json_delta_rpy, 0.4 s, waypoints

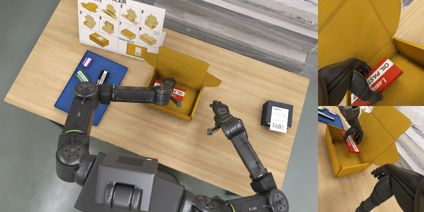R 480 -184 938, 0 0 -100, 86 51 0, 81, tips 13 -11 103, 18 89 104, 3 90 106, -11 90 103, -23 85 87. L 534 43 891, -1 1 -100, -100 0 1, 54, tips 12 -5 105, 17 -71 105, 3 -72 105, -11 -71 102, -23 -69 92. Base. Camera 95 -60 2165, 26 9 -96, 37 -93 1

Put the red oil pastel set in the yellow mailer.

{"right": {"position": {"x": -0.3, "y": 1.3, "z": 0.5}, "rotation": {"roll": -0.1, "pitch": 0.0, "yaw": 0.0}, "thumb": {"thumb_x": 0.0, "thumb_y": -0.1, "thumb_z": 0.3}, "index": {"index_x": -0.3, "index_y": 0.3, "index_z": 0.1}, "middle": {"middle_x": 0.1, "middle_y": -0.4, "middle_z": -0.1}, "ring": {"ring_x": 0.0, "ring_y": 0.2, "ring_z": 0.0}, "little": {"little_x": -0.7, "little_y": 2.8, "little_z": -1.8}}, "left": {"position": {"x": 0.8, "y": -3.4, "z": -77.5}, "rotation": {"roll": -0.3, "pitch": -0.5, "yaw": 0.5}, "grip": 0.49, "thumb": {"thumb_x": 0.2, "thumb_y": -15.4, "thumb_z": -1.0}, "index": {"index_x": -0.1, "index_y": 11.1, "index_z": -1.0}, "middle": {"middle_x": 0.0, "middle_y": 0.5, "middle_z": 0.0}, "ring": {"ring_x": 0.1, "ring_y": 3.2, "ring_z": -0.1}, "little": {"little_x": 0.0, "little_y": -0.6, "little_z": -0.1}}, "base": {"forward": -0.1, "left": -0.2, "turn_left": 0.0}}
